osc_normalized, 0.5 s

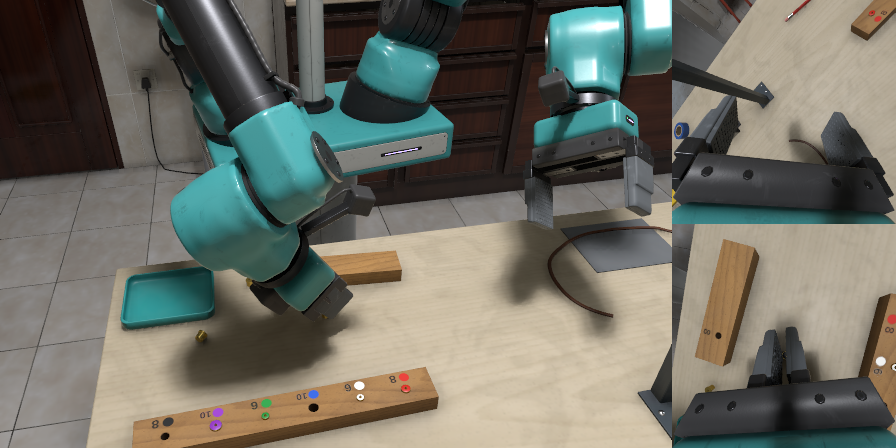R 609 -182 48, -12 56 -82, 97 23 1, 9. L 688 76 159, 69 -34 -64, -71 -45 -54, 94. Camera 1087 -343 514, -77 27 -58, 34 94 -1

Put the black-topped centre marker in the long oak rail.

[0.196, -0.530, 0.079, 0.001, 0.006, -0.421, 0.86, 0.000, 0.002, 0.000, 0.000, 0.000, 0.000, -1.00]
